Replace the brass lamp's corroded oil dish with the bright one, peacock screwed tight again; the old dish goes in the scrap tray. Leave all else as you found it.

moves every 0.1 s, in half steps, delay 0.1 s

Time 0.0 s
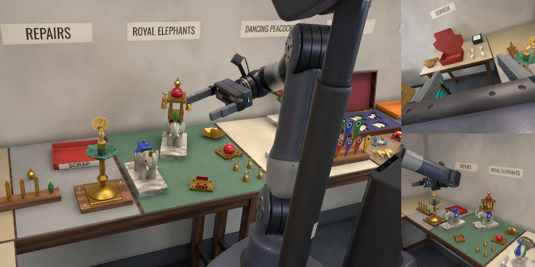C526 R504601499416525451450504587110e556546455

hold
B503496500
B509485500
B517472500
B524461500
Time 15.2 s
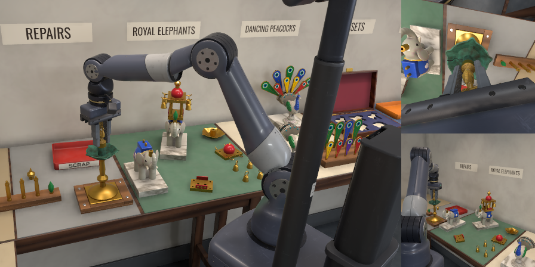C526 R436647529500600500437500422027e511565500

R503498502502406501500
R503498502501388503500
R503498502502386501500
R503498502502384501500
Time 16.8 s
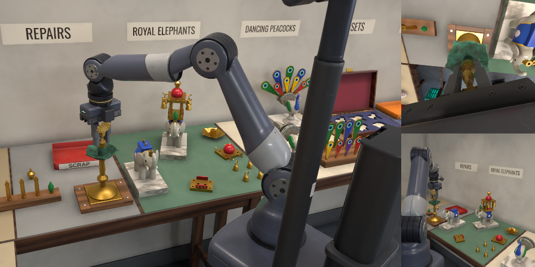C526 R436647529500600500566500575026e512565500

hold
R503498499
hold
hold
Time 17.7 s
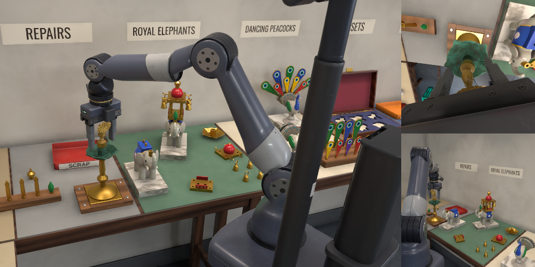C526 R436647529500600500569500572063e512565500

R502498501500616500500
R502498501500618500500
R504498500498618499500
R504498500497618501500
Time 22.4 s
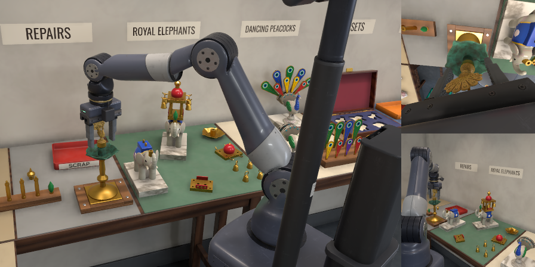C526 R436647529500600500582500558064e512565500

R503498499498618499500
R503498499498618499500
R502498501500618500500
R502498501500618500500
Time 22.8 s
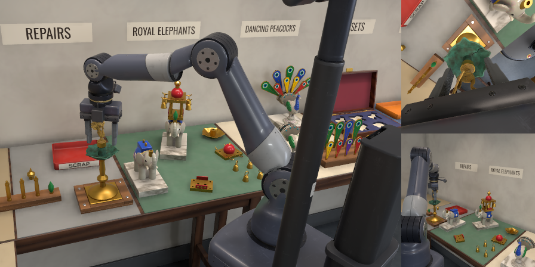C526 R436647529500600500599500483064e512565500

R503498499500620500500
R503498499500618500500
R503498499500618500500
R503500499498620499500
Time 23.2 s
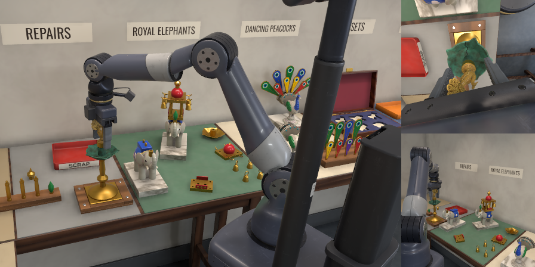C526 R436647529500600500538500407064e512565500

R503500499497618501500
R502498501500618500500
R503496502500608500460
R503498499500568500460
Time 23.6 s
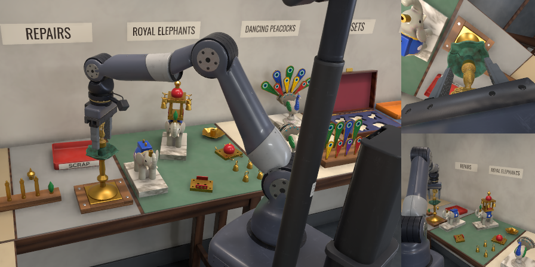C526 R436647529500600500452500412063e512565500

R503498499500524500460
R503498499500504500500
hold
hold
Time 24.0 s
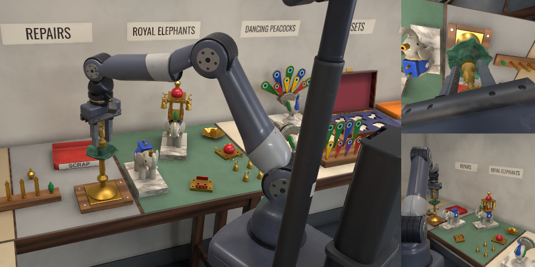C526 R436647529500600500435500424028e512565500

hold
hold
R503498502500492500492
R503498502500450500500
R503498502500408500500
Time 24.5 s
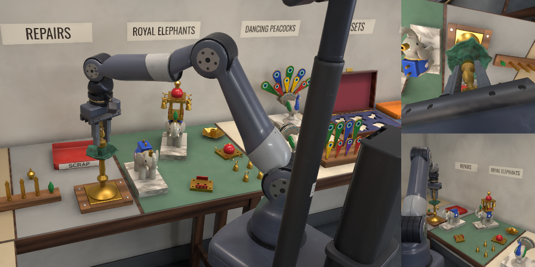C526 R436647529500600500437500422027e512565500

R503498502500386500500
R503498502502382501500
R503498502501384503500
R503498502500382500500
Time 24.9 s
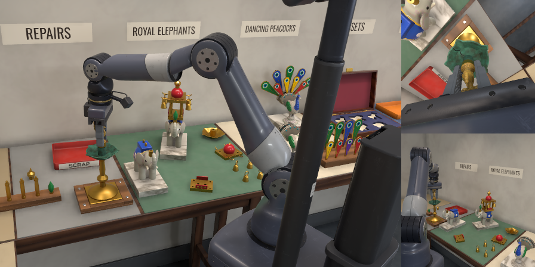C526 R436647529500600500520500402026e512565500

R503498502502384501500
R503498502502382501500
R503498502502384501500
R504498500502382501500
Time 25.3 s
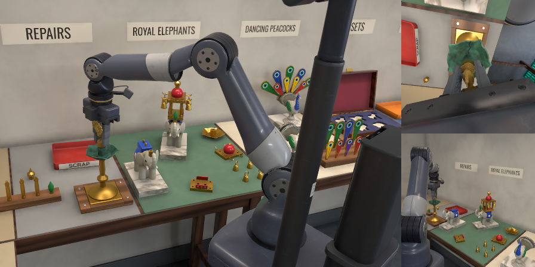C526 R436647529500600499582500443027e512565500

R504498500502384501500
R504498500502384501500
R504498500502382501500
R504498500502388501500
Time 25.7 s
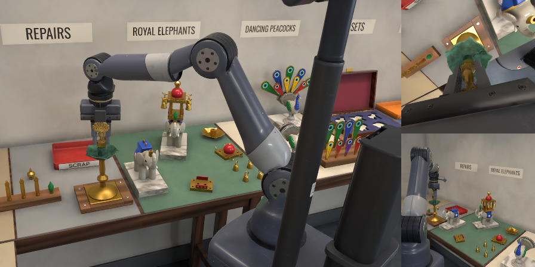C526 R436647529500600500593500538026e512565500

R504498500502424501500
R504498500500464500537
R504498500500486500500
hold
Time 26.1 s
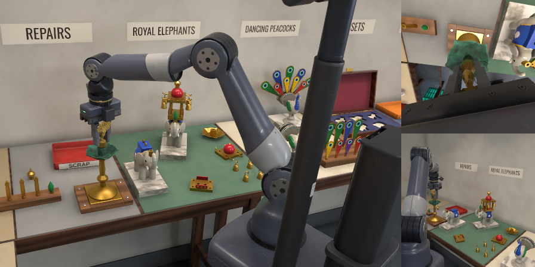C526 R436647529500600500564500577031e512565500

hold
hold
hold
hold
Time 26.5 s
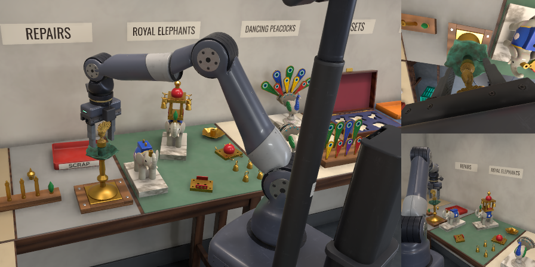C526 R436646529500600500564500577062e512565500

hold
R503498502500508500500
R503498502500550500500
R503498499500594500500
R503498499499614502500
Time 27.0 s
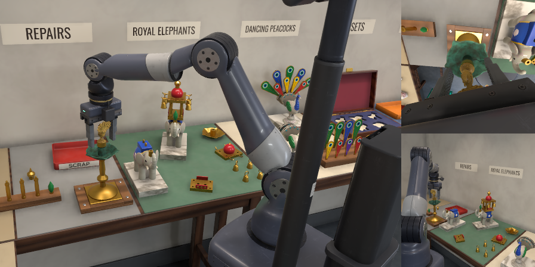C526 R436646529500600500582500558063e512565500

R503498499497618501500
R503498499498618499500
R502500501498620499500
R502500501500620500500
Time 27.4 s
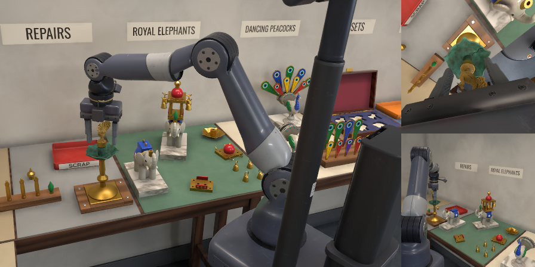C526 R436646529500600500599500484063e512565500

R504498500500620500500
R503498499498618499500
R503498499498620499500
R502498501500618500500
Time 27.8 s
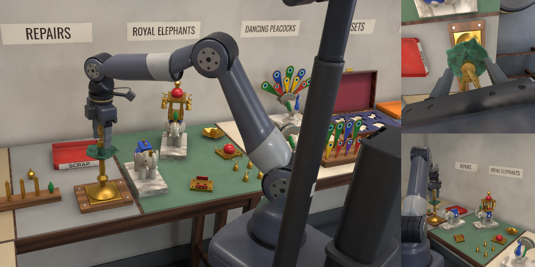C526 R436647529500600500538500407063e512565500

R503498499500618500500
R503498499498616499500
R503498499498612499460
R503498499500568500460
